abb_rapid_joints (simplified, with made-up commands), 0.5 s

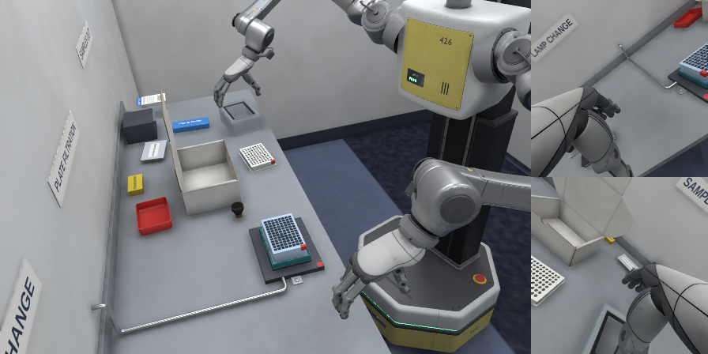R joints 48 111 -63 114 -103 38 -137, 493 -492 129, 0 1 -100, 98 -18 -1, 104, tips 8 -21 127, 25 125 127, 7 125 128, -12 126 123. L joints 43 64 -30 99 65 -68 18, 710 392 132, 1 0 -100, -95 31 -1, 104, tips 9 11 133, 25 -111 135, 6 -113 135, -11 -114 131. Torso joints 678. Base. Camera 1092 748 769, -39 -72 -58, -85 53 -9
T_ROB_R: MoveAbsJ [47.8,110.5,-63.4,114.0,-102.8,38.1,-137.4], v10, fine, tool0;
T_ROB_R: g_MoveTo 103.7;
T_ROB_R: Set_thumb [7.5,-21.3,126.6];
T_ROB_R: Set_index [25.1,125.0,127.1];
T_ROB_R: Set_middle [6.8,125.1,127.9];
T_ROB_R: Set_ring [-11.5,125.6,123.4];
T_ROB_L: MoveAbsJ [42.6,63.7,-30.4,99.3,64.9,-67.8,17.5], v10, fine, tool0;
T_ROB_L: g_MoveTo 103.7;
T_ROB_L: Set_thumb [8.6,11.1,132.7];
T_ROB_L: Set_index [24.8,-111.2,135.2];
T_ROB_L: Set_middle [6.4,-112.7,135.4];
T_ROB_L: Set_ring [-11.3,-113.8,131.3];
Set_torso [678.1];
Set_base [0.0,0.0,0.0];

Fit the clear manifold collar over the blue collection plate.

T_ROB_R: MoveAbsJ [41.2,113.0,-69.7,107.6,-94.1,24.1,-151.5], v150, fine, tool0;
T_ROB_R: Set_thumb [7.5,-22.4,126.1];
T_ROB_R: Set_index [25.1,125.4,127.3];
T_ROB_R: Set_middle [6.7,125.3,127.9];
T_ROB_R: Set_ring [-11.8,126.3,123.3];
T_ROB_L: Set_thumb [8.4,11.5,132.8];
T_ROB_L: Set_index [24.9,-112.5,135.0];
T_ROB_L: Set_middle [6.3,-112.9,135.4];
T_ROB_L: Set_ring [-11.2,-113.9,131.3];
Set_base [0.1,-0.1,0.0];
